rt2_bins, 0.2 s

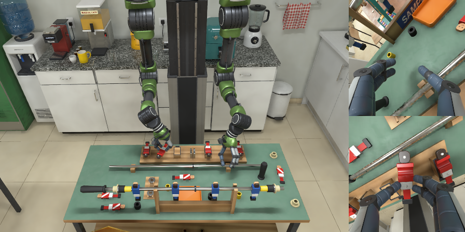R 357 -139 952, -8 0 -100, -40 -92 3, 22, tips 0 -20 145, 12 21 146, -12 17 146. L 470 200 947, 69 -10 -72, -61 -61 -51, 47, tips 0 33 146, 12 -31 147, -12 -31 147. Base. Camera 1413 -15 2022, -78 -4 -62, -2 100 -3

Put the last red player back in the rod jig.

0 110 158 125 129 123 177 240 128 128 128 128 128 128 128 128 128 128 128 128 128 128 128 160 128 128 128 128 128 128 128 128 128 128 128 128
